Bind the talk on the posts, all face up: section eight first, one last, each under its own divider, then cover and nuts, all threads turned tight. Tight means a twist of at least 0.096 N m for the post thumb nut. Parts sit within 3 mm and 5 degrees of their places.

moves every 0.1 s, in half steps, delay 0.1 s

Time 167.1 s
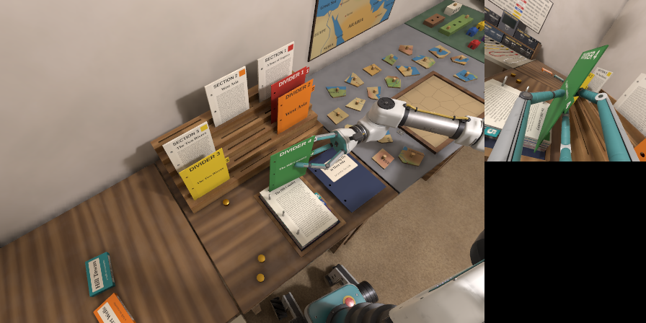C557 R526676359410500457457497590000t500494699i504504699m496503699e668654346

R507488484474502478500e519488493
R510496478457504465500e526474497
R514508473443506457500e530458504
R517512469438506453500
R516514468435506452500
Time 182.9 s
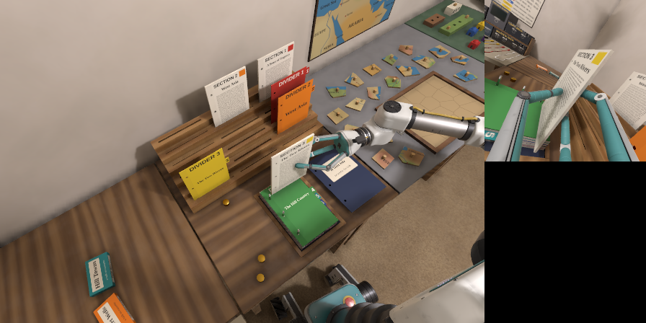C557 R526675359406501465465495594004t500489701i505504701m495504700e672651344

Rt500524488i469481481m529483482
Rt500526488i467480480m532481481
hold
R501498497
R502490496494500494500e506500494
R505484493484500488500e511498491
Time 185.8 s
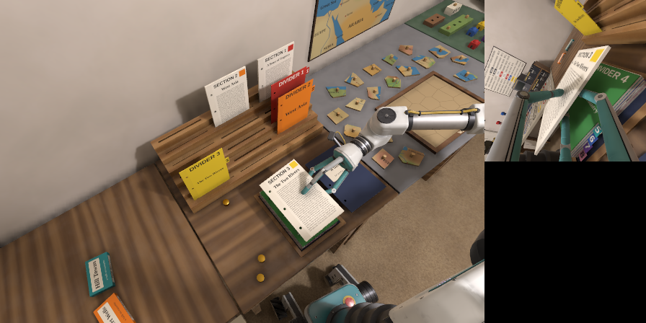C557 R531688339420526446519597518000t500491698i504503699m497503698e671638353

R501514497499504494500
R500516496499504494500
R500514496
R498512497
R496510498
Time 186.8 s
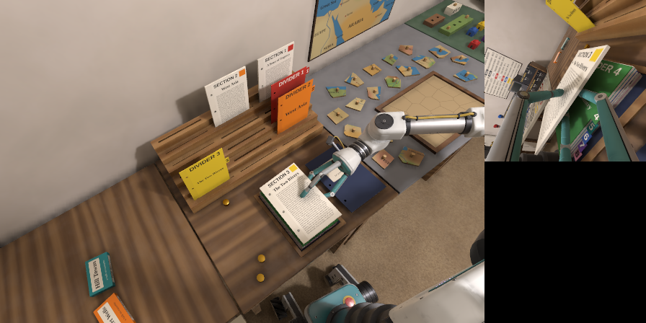C557 R530693339420528447522596517000t500491698i504503699m497503698e670639353

hold
hold
hold
hold
R498502497502500496500
R498504497505500493500
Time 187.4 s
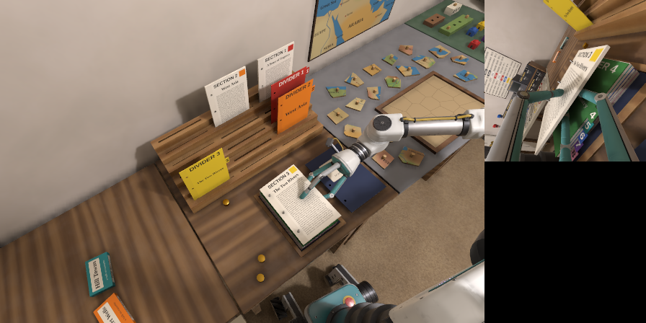C557 R530696339420528447522596517000t500491698i504503699m497503698e670640353

R498506497506500490500
R498506497506500487500t500519492i475485486m524486487
R498504497t500506498i491495497m508495497
Rt500499500i501500500m499500500
Rt500499500i501500500m499500500
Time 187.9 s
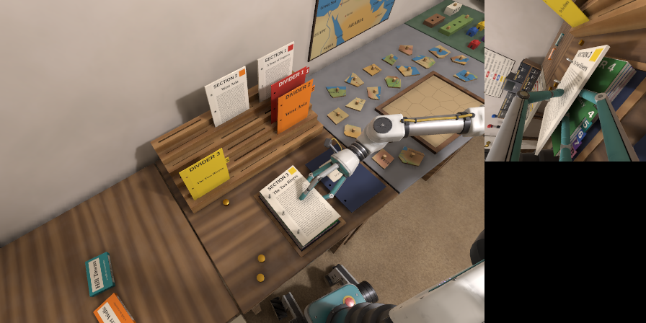C557 R530697339422535448529594520000t500490698i504503699m496503699e669638354

Rt500499500i501500500m499500500
Rt500498499i501500499m499500499
Rt500497499i502501499m497501499
Rt500498500i502501500
Rt500501500i502501500
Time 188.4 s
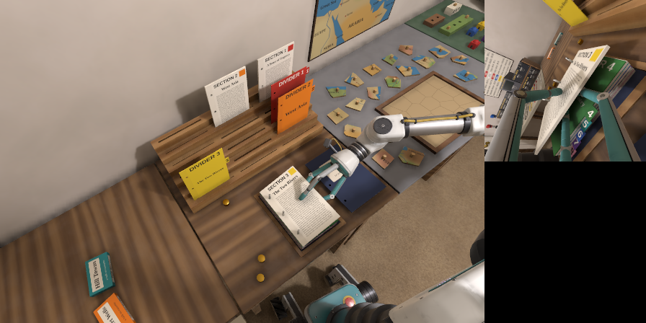C557 R530698339422535448529594520009t500486698i507506699m493505698e669638354

Rt500503500i502500500
Rt500503500
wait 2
Ri500499500m500499501
hold
R505498501502500496500t500497501i506501500m494502501
R516496507505500493500t500496501i507502499m493502500
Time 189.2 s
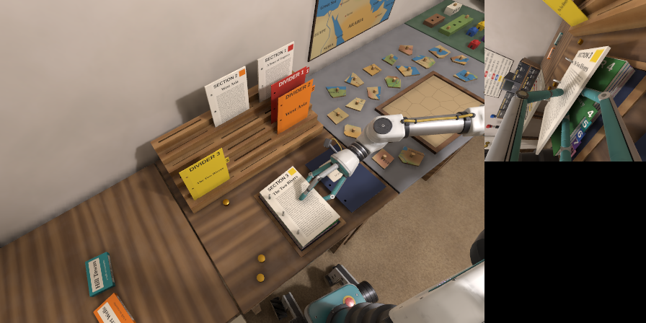C557 R530698339422535448529594520009t500489698i509506699m492506699e669638354

R530496515510500485500t500496501i507502499m492502500
R540496521512500481500i504501500m497500500
R545494525516500477500
R548494527515502475500t500499500
R551490528515502478500i499499500m501499500
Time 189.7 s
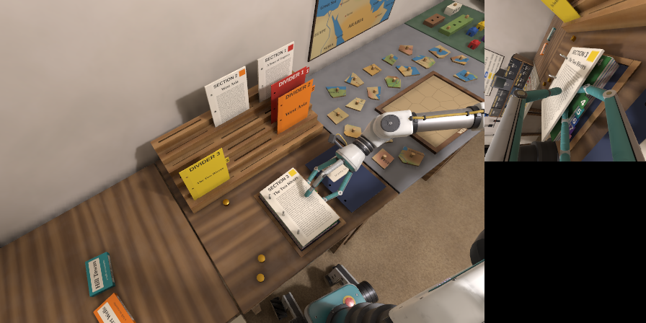C557 R536698342425544450537590525023t500485699i517509699m484509700e672632354

R555482531509500483500i497499500e531460486
R545458529506500490500m502499500e530458487
R526424524504498495500
R493402516513492502500m501500500
R457394509527482510500
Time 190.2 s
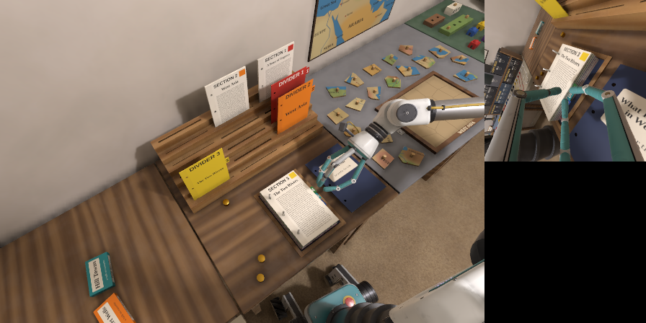C557 R547693350431557455548582532020t500484699i515508699m486508700e678623352

R424400505541472518500
R403410503553464524500
R394416501559460526500
R393418502563460528500e427484549
R393418502563460528500e421482548
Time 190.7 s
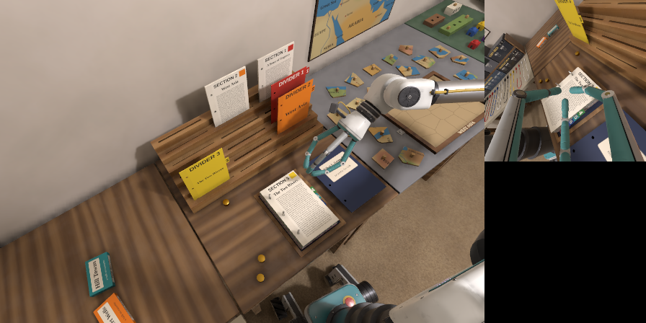C557 R533674352433562459529573562020t500484699i515508699m486508700e670619359

R391420503563460528500
R391420503563458528500
R391420503563458528500
R384426503562460527500
R371440501559464526500e388484535
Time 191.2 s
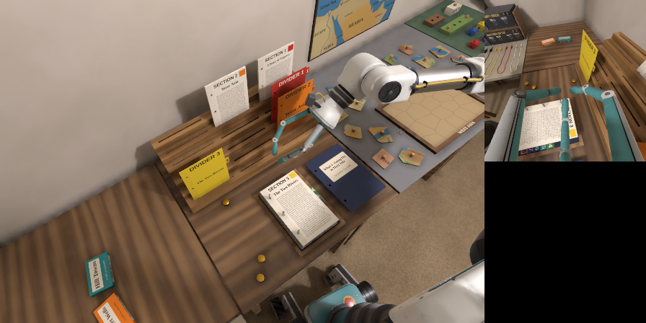C557 R513659353432565466497544590020t500484699i515508699m486508700e651615369

R357460497552468523500e375490531
R347482496544472521500e363498524
R344496494538476517500e358506515
R346506494532480516500e362510506
R364508493526484513500e379510499
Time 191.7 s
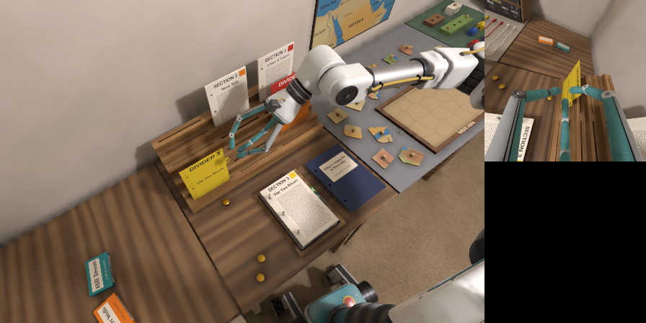C557 R484650354428564473469505595020t500484699i515508699m486508700e624613376

R395508494519488510500e409508495
R432504495513492506500
hold
R487498498504500502500
R498498497
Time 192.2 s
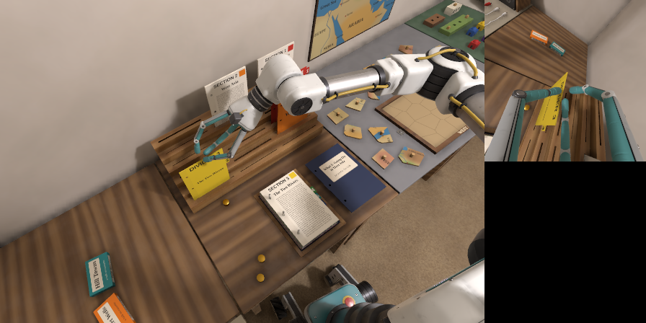C557 R460651354427563475459487590020t500484699i515508699m486508700e605614375

hold
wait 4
R498500497
hold
hold
R498512497
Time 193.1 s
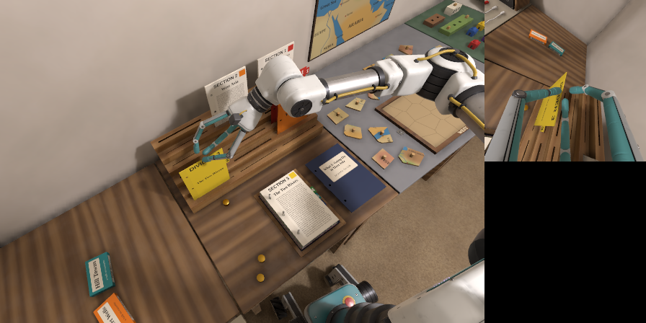C557 R460651354426563476459487590020t500484699i515508699m486508700e605615375

R499526498
R497540499
R497544499
R496538498
R498530497t500502500i498499500m503499500
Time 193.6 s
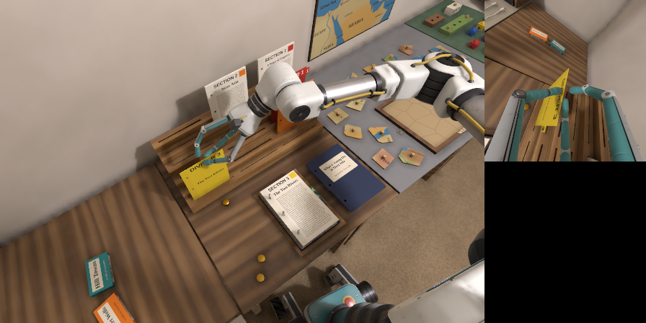C557 R460657354426563476459487590020t500484699i515508699m486508700e605618375

R498518497t500504500i496498500m505498500
Rm504497500
Rt500504500i496498500m504497500
Rt500504500i496498500m504497500
Rt500504500i496498500m505498500
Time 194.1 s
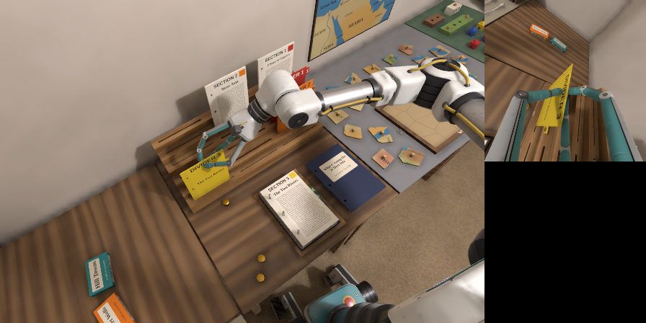C557 R459661354426563476459487590011t500488699i511506699m490505700e605620374

Rt500504500i496498500m505497500
Rt500499500i496498500
Ri496497500m503497499
Rt500501500i499499500m502498499
Rt500509497i491495496m512494495
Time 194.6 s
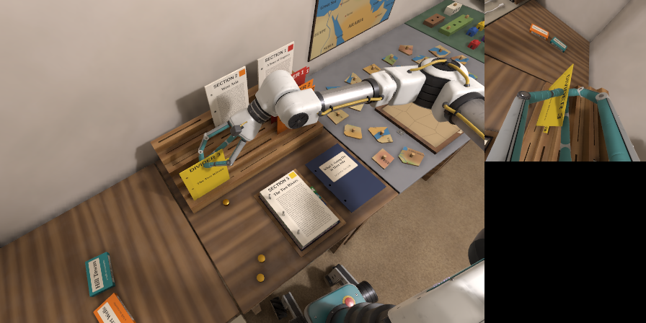C557 R459661354426563476459487590003t500490700i506504700m495503700e605620374

Rt500517494i482490491m521488490
R499494498t500521491i475486486m527484485
R499476498
R499450498
R498410497e499448505
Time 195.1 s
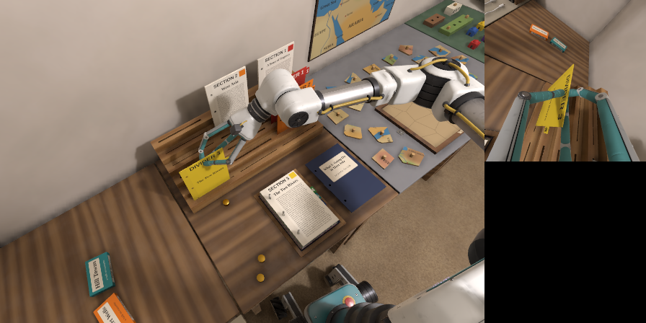C557 R459661354426563476459487590000t500493698i504503699m497502700e605620374

R504378495e501430506
R531372498e526430508
R567388500e558444508
R609426504e601470506
R637458506e634488501
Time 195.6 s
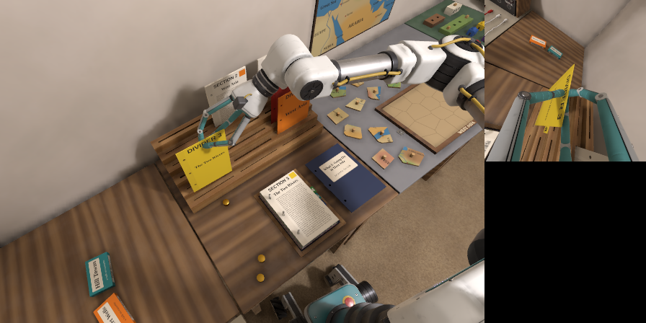C557 R464640354426563476460487590000t500493698i504503699m497502700e608608376

R655482505e650502492
R661492506e657506480
R661494506e656506470
R658496505e656504458
R655502505499498498500e654506447
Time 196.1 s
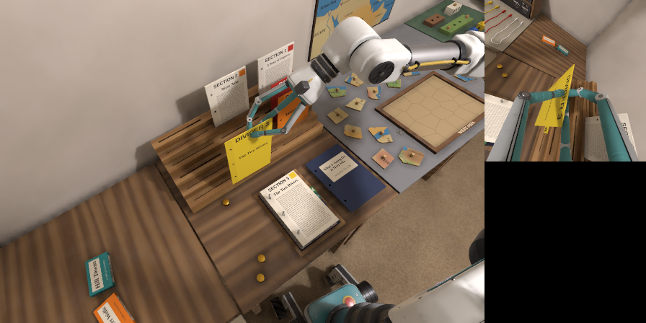C557 R498634357426563477460486591000t500493698i504503699m497502700e638607374

R645514504e639508440
R607548501497498495500e605520450
R562578496494498494500e562530467
R523584496e529532483
R505568497
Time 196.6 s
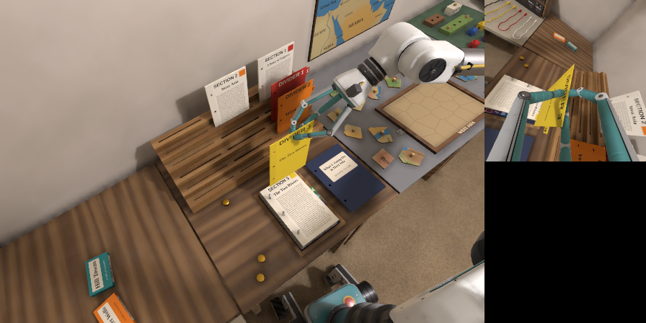C557 R522640358426563475459488591000t500493698i504503699m497502700e664610364

R501546497
R500534496i477486488
R498524497t500514495i483490491m519489490
R498512497t500504499i495497497m505497496
Rt500497501i504502500m496502499
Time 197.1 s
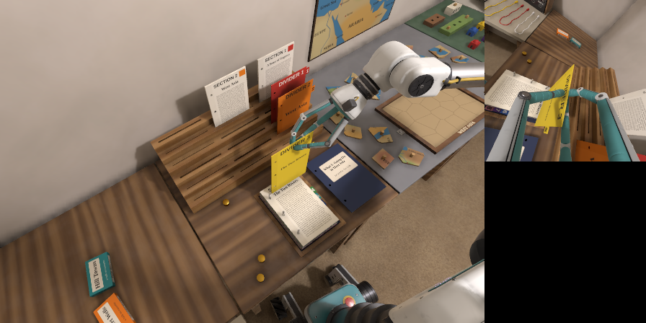C557 R523652358427564474459490591000t500493698i504503699m497503700e665614363

Rt500497501i504502501m495502500
Rt500497501
R499500498
R502508499497500506500i501500500
R503520501492498514500t500501500
